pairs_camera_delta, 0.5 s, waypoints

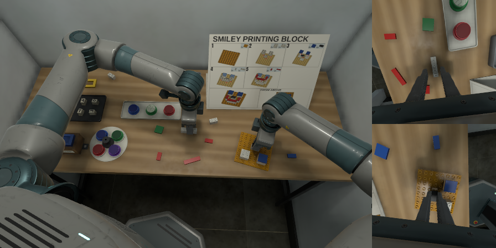R 262 77 898, 2 47 88, -31 84 -44, 15. L 17 10 932, 2 47 88, 8 -88 47, 34. Base. Camera 878, -3 -47 -88

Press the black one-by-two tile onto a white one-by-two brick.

R: position x=+0 y=+3 z=+6 grip=-15 | L: position x=+1 y=+0 z=-1 | base forward=+0 left=+0 turn_left=+0.0
